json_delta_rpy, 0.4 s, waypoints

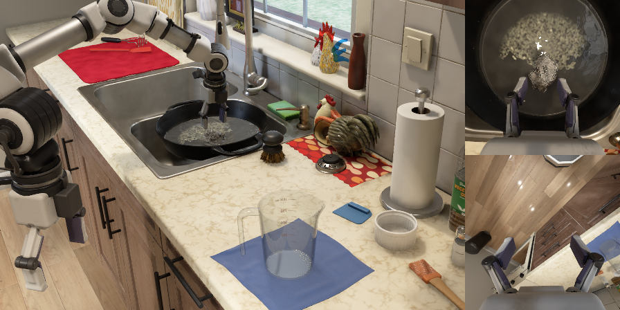R 564 -247 264, 0 0 -100, 0 100 0, 96. L 456 742 32, -15 15 -98, 65 76 2, 55. Camera 1001 -791 759, -27 84 -46, 96 28 -5

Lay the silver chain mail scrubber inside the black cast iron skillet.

{"right": {"position": {"x": -0.1, "y": -0.4, "z": 0.0}, "rotation": {"roll": 0.1, "pitch": -0.1, "yaw": 0.0}}, "left": {"position": {"x": 7.4, "y": -34.7, "z": 67.2}, "rotation": {"roll": -0.3, "pitch": -0.2, "yaw": -0.1}, "grip": 0.87}}
